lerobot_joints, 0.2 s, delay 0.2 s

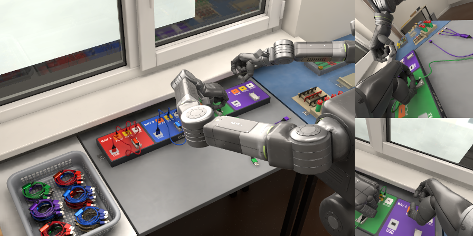R joints 77 29 -83 84 42 -45 76, 638 -38 108, 13 40 -91, 99 0 14, 5, tips 18 32 107, 18 62 108, 7 43 75, -10 40 66, -22 39 60. L joints 75 24 -83 51 127 -62 -82, 584 81 40, 1 -21 -98, 1 98 -21, 0, tips 15 -44 105, 19 -52 108, 6 -45 63, -10 -43 56, -22 -42 51. Torso joints 243. Base. Camera -456 890 1160, 64 -39 -67, -52 -86 0
{"right_j1.pos": 77.1, "right_j2.pos": 28.9, "right_j3.pos": -83.4, "right_j4.pos": 83.8, "right_j5.pos": 41.9, "right_j6.pos": -44.8, "right_j7.pos": 76.0, "right_grip.pos": 6, "right_thumb_x.pos": 17.7, "right_thumb_y.pos": 32.3, "right_thumb_z.pos": 106.5, "right_index_x.pos": 18.2, "right_index_y.pos": 61.9, "right_index_z.pos": 108.1, "right_middle_x.pos": 6.6, "right_middle_y.pos": 43.2, "right_middle_z.pos": 74.6, "right_ring_x.pos": -10.0, "right_ring_y.pos": 40.1, "right_ring_z.pos": 65.8, "right_little_x.pos": -21.6, "right_little_y.pos": 39.2, "right_little_z.pos": 59.8, "left_j1.pos": 75.5, "left_j2.pos": 24.3, "left_j3.pos": -83.3, "left_j4.pos": 50.9, "left_j5.pos": 127.0, "left_j6.pos": -61.7, "left_j7.pos": -82.2, "left_grip.pos": 0, "left_thumb_x.pos": 15.3, "left_thumb_y.pos": -43.9, "left_thumb_z.pos": 105.4, "left_index_x.pos": 19.3, "left_index_y.pos": -52.1, "left_index_z.pos": 107.5, "left_middle_x.pos": 6.5, "left_middle_y.pos": -45.3, "left_middle_z.pos": 62.9, "left_ring_x.pos": -9.9, "left_ring_y.pos": -43.2, "left_ring_z.pos": 56.2, "left_little_x.pos": -22.2, "left_little_y.pos": -41.9, "left_little_z.pos": 51.3, "t1.pos": 242.8, "forward.pos": 0.0, "left.pos": 0.0, "turn_left.pos": 0.0}

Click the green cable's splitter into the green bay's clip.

{"right_j1.pos": 76.9, "right_j2.pos": 28.9, "right_j3.pos": -83.5, "right_j4.pos": 83.7, "right_j5.pos": 41.7, "right_j6.pos": -44.7, "right_j7.pos": 76.0, "right_grip.pos": 5, "right_thumb_x.pos": 17.6, "right_thumb_y.pos": 32.2, "right_thumb_z.pos": 106.6, "right_index_x.pos": 18.2, "right_index_y.pos": 62.0, "right_index_z.pos": 108.2, "right_middle_x.pos": 6.6, "right_middle_y.pos": 43.2, "right_middle_z.pos": 74.7, "right_ring_x.pos": -10.0, "right_ring_y.pos": 40.1, "right_ring_z.pos": 65.9, "right_little_x.pos": -21.4, "right_little_y.pos": 39.2, "right_little_z.pos": 59.9, "left_j1.pos": 76.5, "left_j2.pos": 24.6, "left_j3.pos": -85.3, "left_j4.pos": 51.4, "left_j5.pos": 129.0, "left_j6.pos": -60.9, "left_j7.pos": -82.7, "left_grip.pos": 0, "left_thumb_x.pos": 22.4, "left_thumb_y.pos": -65.9, "left_thumb_z.pos": 87.5, "left_index_x.pos": 25.3, "left_index_y.pos": -29.0, "left_index_z.pos": 88.6, "left_middle_x.pos": 6.5, "left_middle_y.pos": -45.3, "left_middle_z.pos": 62.9, "left_ring_x.pos": -9.9, "left_ring_y.pos": -43.3, "left_ring_z.pos": 55.9, "left_little_x.pos": -21.5, "left_little_y.pos": -41.1, "left_little_z.pos": 51.9, "t1.pos": 244.0, "forward.pos": 0.0, "left.pos": 0.0, "turn_left.pos": 0.0}
